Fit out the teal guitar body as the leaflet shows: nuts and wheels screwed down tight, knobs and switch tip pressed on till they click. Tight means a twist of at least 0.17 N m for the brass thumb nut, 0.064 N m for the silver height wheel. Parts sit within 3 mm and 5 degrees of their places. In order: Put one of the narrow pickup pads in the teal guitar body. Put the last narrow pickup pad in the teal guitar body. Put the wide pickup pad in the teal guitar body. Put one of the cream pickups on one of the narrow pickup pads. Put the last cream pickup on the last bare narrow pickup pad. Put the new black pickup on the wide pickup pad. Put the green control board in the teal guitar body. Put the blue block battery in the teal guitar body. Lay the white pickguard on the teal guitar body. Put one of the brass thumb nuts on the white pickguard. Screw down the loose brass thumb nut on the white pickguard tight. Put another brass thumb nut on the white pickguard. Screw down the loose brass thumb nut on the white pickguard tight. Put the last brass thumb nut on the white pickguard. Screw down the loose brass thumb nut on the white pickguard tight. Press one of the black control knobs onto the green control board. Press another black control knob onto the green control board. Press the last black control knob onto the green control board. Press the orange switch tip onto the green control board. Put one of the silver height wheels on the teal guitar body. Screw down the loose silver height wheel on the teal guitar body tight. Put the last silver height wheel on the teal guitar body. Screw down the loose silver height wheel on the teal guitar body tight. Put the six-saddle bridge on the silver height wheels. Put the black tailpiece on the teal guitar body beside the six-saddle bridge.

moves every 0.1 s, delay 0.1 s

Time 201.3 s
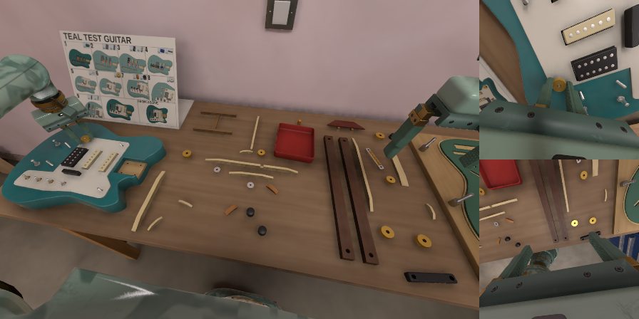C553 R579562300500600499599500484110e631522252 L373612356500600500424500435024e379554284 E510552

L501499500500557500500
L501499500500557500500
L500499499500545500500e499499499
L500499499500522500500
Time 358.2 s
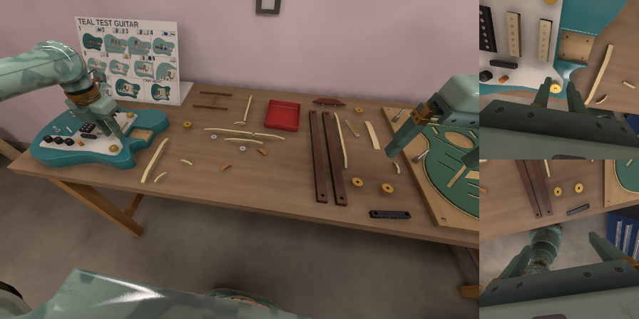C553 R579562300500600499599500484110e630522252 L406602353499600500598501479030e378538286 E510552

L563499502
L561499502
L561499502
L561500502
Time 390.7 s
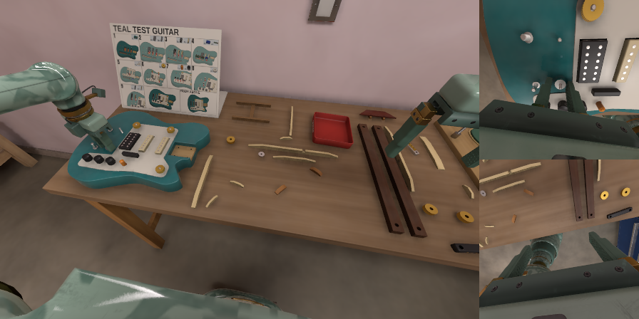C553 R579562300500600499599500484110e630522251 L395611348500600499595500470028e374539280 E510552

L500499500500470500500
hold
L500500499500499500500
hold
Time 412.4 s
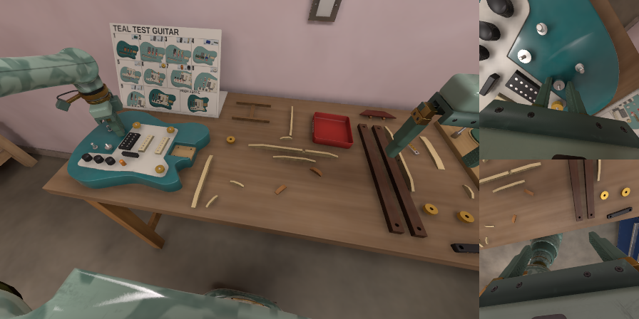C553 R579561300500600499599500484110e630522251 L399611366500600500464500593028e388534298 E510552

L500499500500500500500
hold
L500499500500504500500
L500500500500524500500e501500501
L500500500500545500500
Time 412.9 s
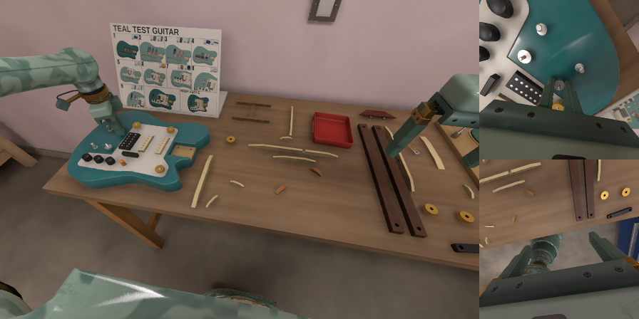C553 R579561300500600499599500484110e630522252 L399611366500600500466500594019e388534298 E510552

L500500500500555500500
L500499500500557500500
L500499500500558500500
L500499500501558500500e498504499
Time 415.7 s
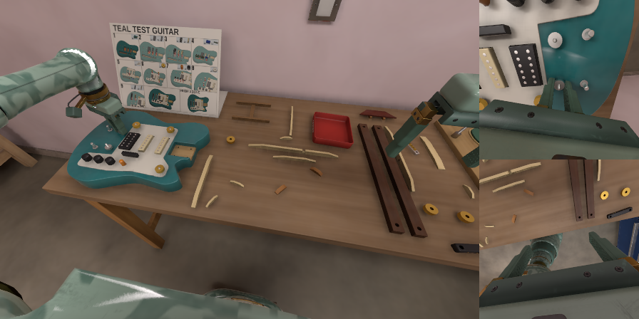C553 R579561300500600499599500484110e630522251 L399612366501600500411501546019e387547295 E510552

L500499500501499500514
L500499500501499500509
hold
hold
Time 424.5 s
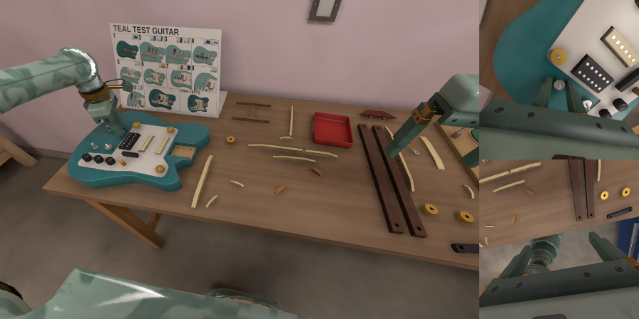C553 R579562300500600499599500484110e630522251 L399611366500600500538500407028e387542296 E510552

L500499500500442500500
L500500499500442500500
L500500499500441500500e501493502
L500499499500441499500
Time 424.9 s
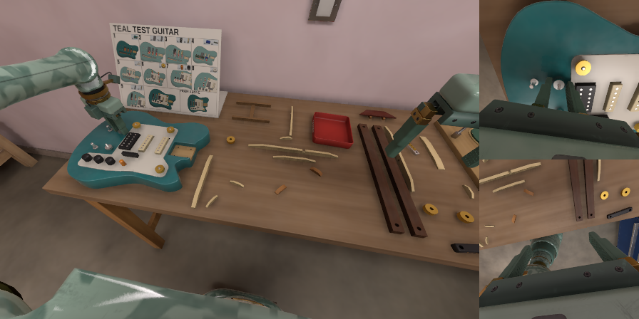C553 R579561300500600499599500484110e630522251 L399611366500600500595500469028e387540296 E510552

L500499500500446499500
L500500500499465500500
L500499500
L500499499500498500500
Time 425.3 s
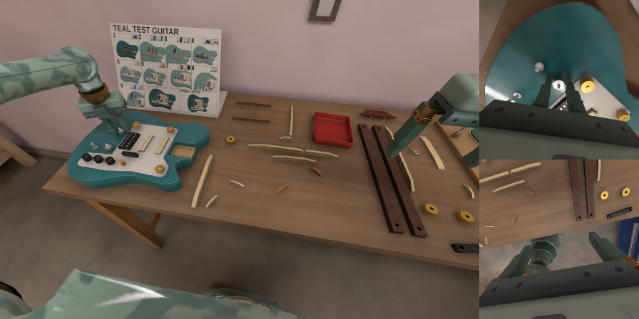C553 R579561300500600499599500484110e630522252 L399611366500600500595500530028e387538297 E510552

hold
hold
L500500500500501500472
hold
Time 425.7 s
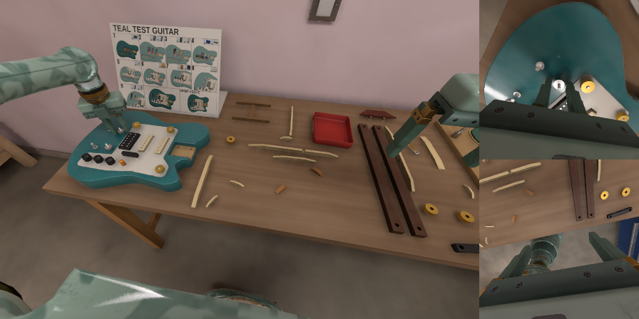C553 R579561300500600499599500484110e630522251 L399611366500600500595500532028e387538297 E510552

hold
hold
L500499500500504500500
L500499500500523500500
L500499500501543500500
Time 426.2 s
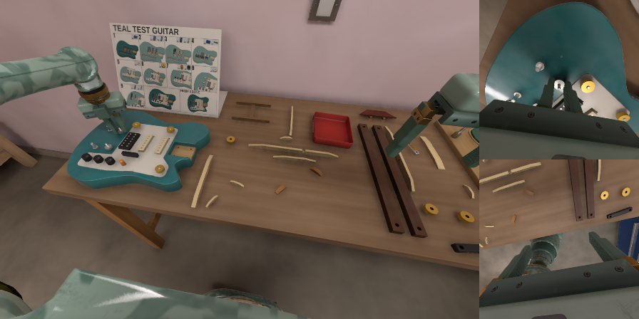C553 R579561300500600499599500484110e630522251 L399611366500600500596500529019e387538297 E510552

L500499500501553500500
L500499500500555500500e500503499
L500499500500555500500
L500499500500555500500
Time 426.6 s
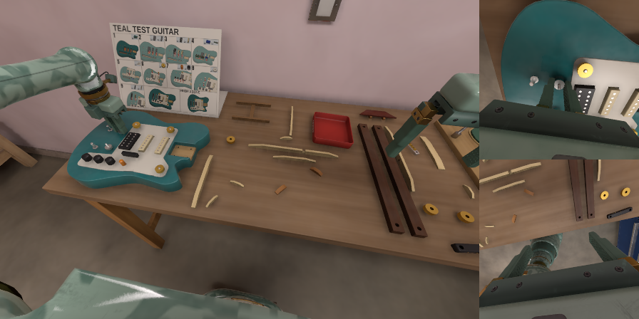C553 R579561300500600499599500484110e631522251 L399611366500600500591500459019e387540296 E510552

L500499500500554500500
L500499500501552500500e499502499
L500499500501540500500
L500499500500527500500
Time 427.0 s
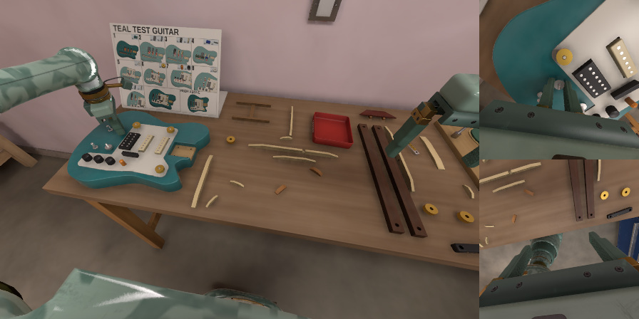C553 R579561300500600499599500484110e630522252 L399611366500600500535500406019e387542296 E510552

L500499500500520500500
L500499500501518500500
L500499500500518500500
L500499500500517500500
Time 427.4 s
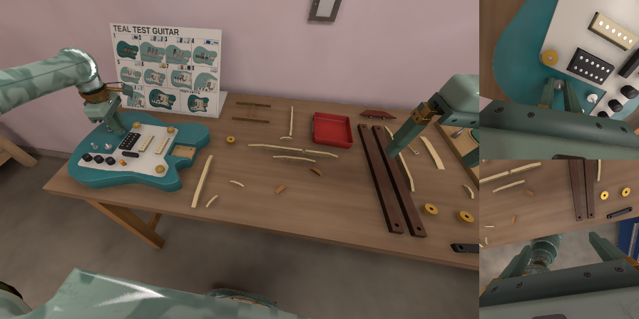C553 R579562300500600499599500484110e630522252 L399611366500600500503500400019e387543296 E510552

L500499500501513500500
L500499500501508500500
L500499500500506500500
L500499500500506500500
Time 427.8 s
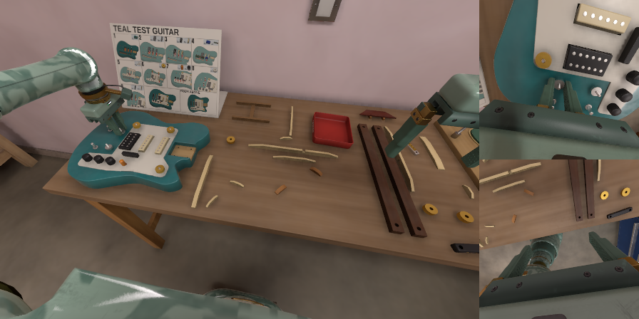C553 R579562300500600499599500484110e631522252 L399611366500600500480500402019e387543296 E510552

L500499500500506500500
L500499500500506500500
L500499500500506500500
L500499500501506500500
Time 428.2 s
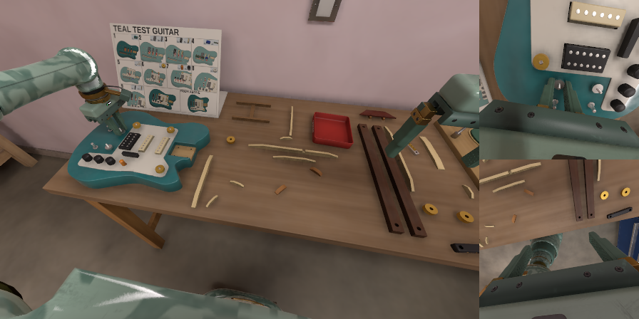C553 R579562300500600499599500484110e630522252 L399611366500600500472500404019e387544296 E510552

L500500500500499500500
hold
hold
hold
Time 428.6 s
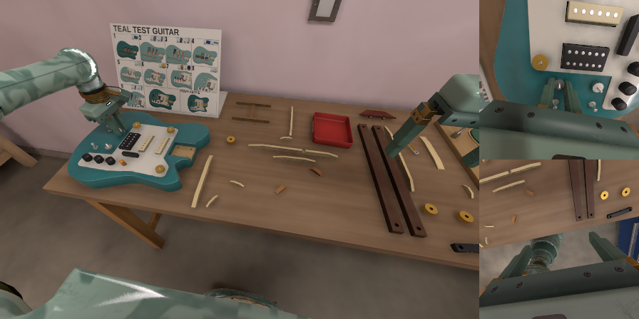C553 R579562300500600499599500484110e630522252 L399611366500600500470500405019e387544296 E510552

hold
L500500500500505500500
L500500500500510500500
L500500500500508500500
hold
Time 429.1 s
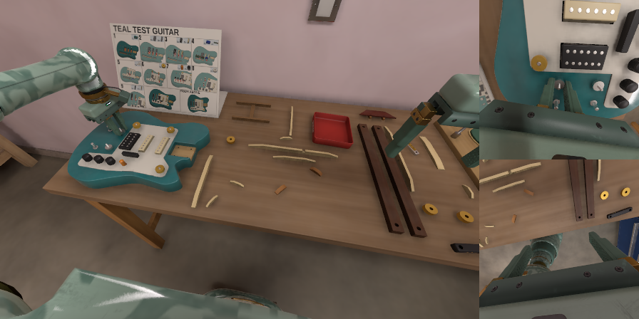C553 R579562300500600499599500484110e630522252 L399611366500600500463500407019e387544296 E510552

L500499500500501500500
hold
L500499500500500500515
L500499500500500500508
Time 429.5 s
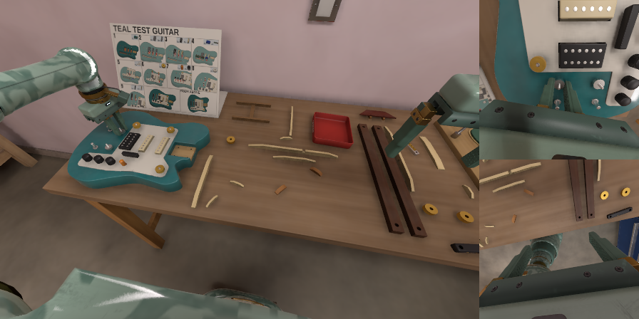C553 R579562300500600499599500484110e630522252 L399611366500600499461500408019e387544296 E510552

hold
L500500499
L501498499
L503487499
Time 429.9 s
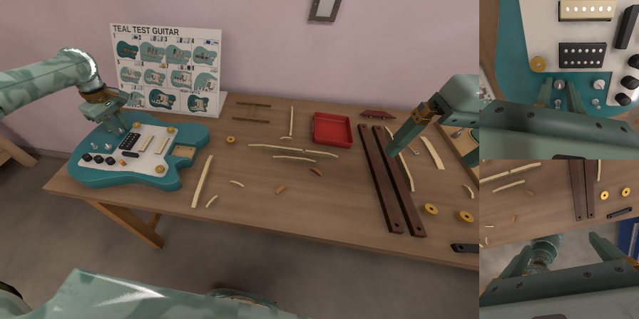C553 R579562300500600499599500484110e630522251 L399611366500600499461500408027e387544296 E510552

L509475499500503500500
L527474498500510500500
L547480498500518500500
L558489498500523500500
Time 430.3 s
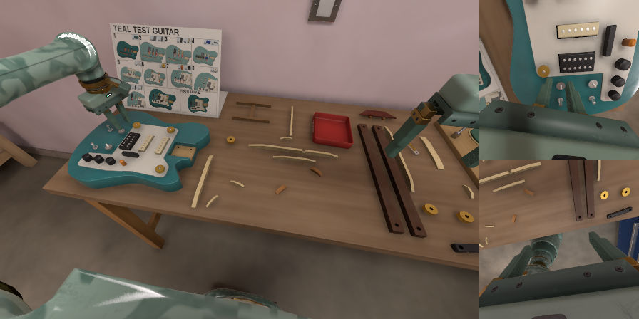C552 R579562300500600499599500484110e631522252 L407602366500600500451500413027e387541296 E510552

L561496497500526500500e518498515
L561499497500527500500e522499517
L561499497500528500500e526501519
L562500497500528500500e529503519
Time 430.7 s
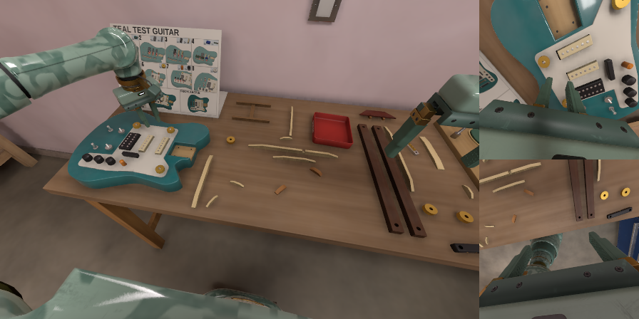C553 R579562300500600499599500484110e631522252 L433601365500600500422500437027e394540302 E510552

L562500497500528500500e533503519
L560499497500525500500
L556499497500522499500
L545500498500516499500
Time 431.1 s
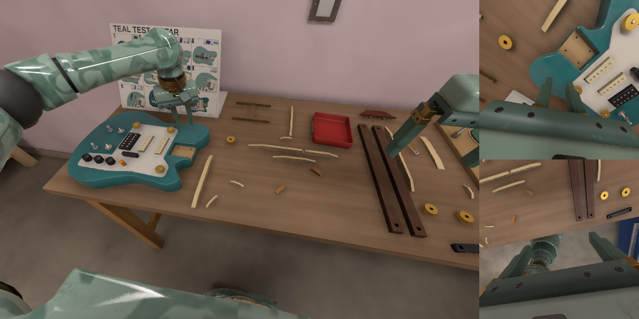C553 R579562300500600499599500484110e630522251 L456601364499600500405499468027e408541310 E510552

L531500499501510500500
L515499499
L505499499
hold
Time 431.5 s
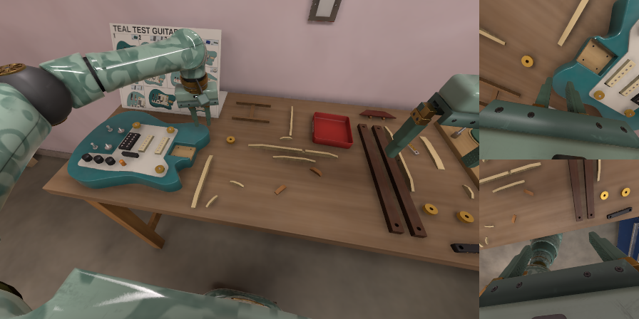C553 R579562300500600499599500484110e630522252 L470601364499600500401500485027e417542314 E510552

hold
hold
B500497500
B501492500
B503486500
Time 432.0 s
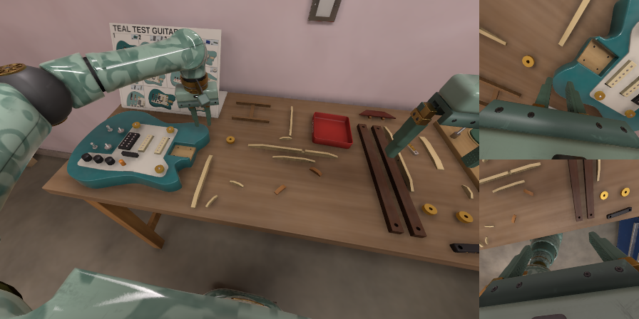C553 R579562300500600499599500484110e631522251 L471601364500600501401500484027e418543314 E510552

B504480500
B504475500
B505470500
B506465500
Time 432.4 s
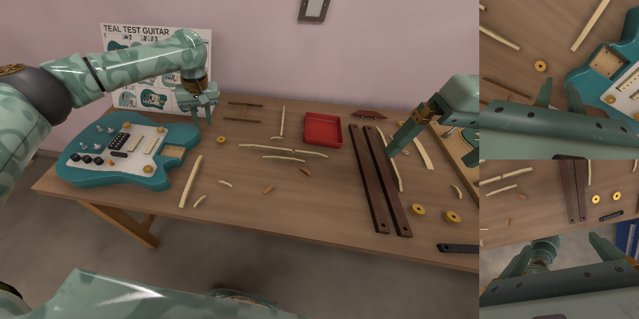C553 R579562300500600499599500484110e629522251 L471601364500600501401500484027e416543314 E510552

B507459500
B508454500
B508450500
B509446500
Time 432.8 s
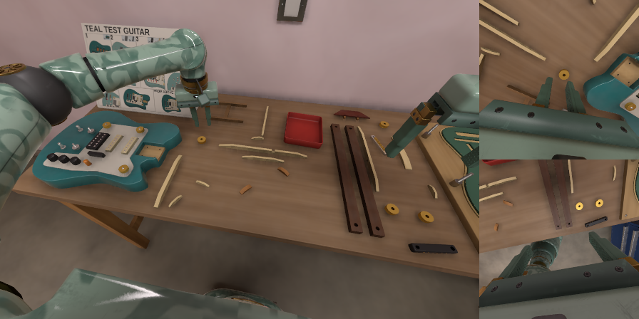C553 R579562300500600499599500484110e628522251 L471601364500600501401500484027e415543314 E510552

B510443501
B511439501
B511436500
B511434500
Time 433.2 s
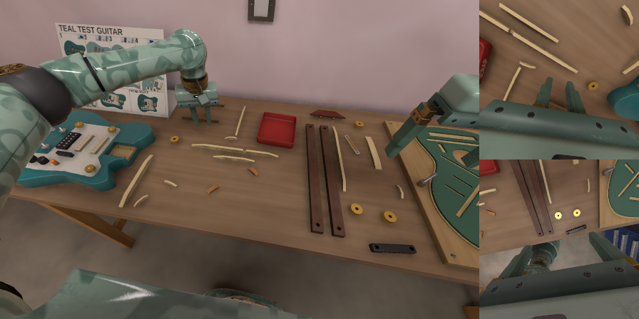C553 R579562300500600499599500484110e627522251 L471601364500600501401500484027e414542314 E510552

B511433500
B511431500
B512431500
B512430500
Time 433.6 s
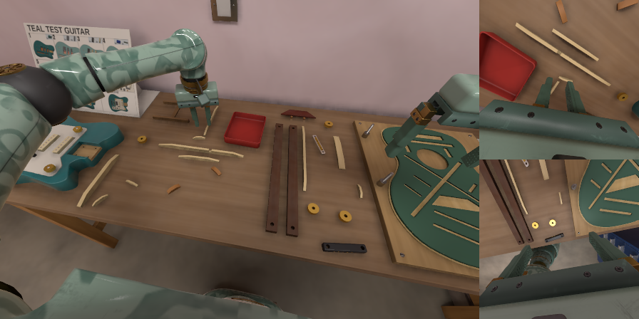C553 R579562300500600499599500484110e627522251 L471601364500600501401500484027e414543314 E510552

B512431500
B512431500
B511433500
B511434500
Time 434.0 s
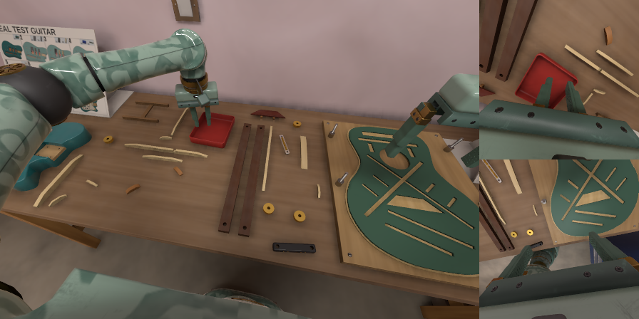C553 R579562300500600499599500484110e627522252 L471601364500600501401500484027e414543314 E510552

B511438500
B510440500
B510442500
B509447500
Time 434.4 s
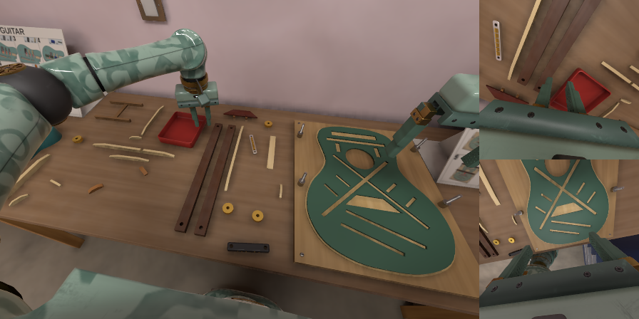C553 R579562300500600499599500484110e627522251 L471601364500600501401500484027e414542314 E510552

B508450500
B508454501
B507459501
B506465500
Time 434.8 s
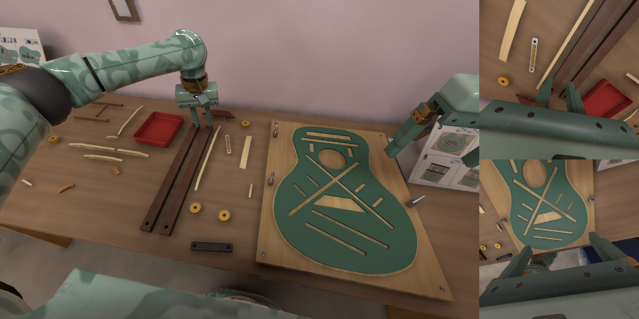C553 R579562300500600499599500484110e628522252 L470601364500600501401500484027e415543314 E510552

B505470500
B504475500
B503480500
B503486500
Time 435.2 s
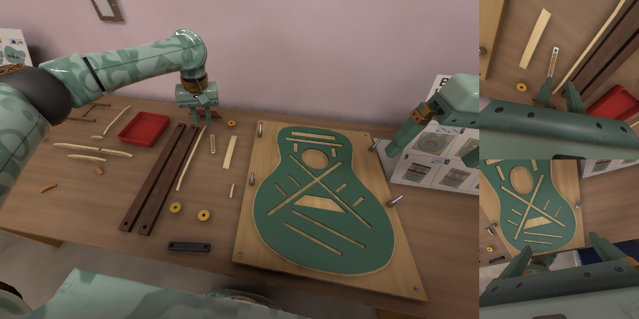C553 R579562300500600499599500484110e629522252 L470601364500600501401500484027e416543314 E510552

B502492500
hold
hold
hold
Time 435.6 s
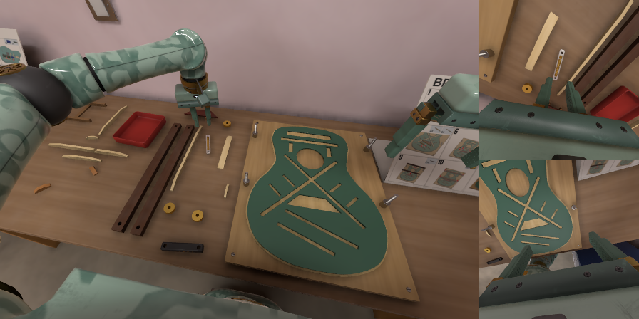C553 R579562300500600499599500484110e630522251 L470601364500600501401500484027e417542314 E510552

hold
hold
hold
L501513498
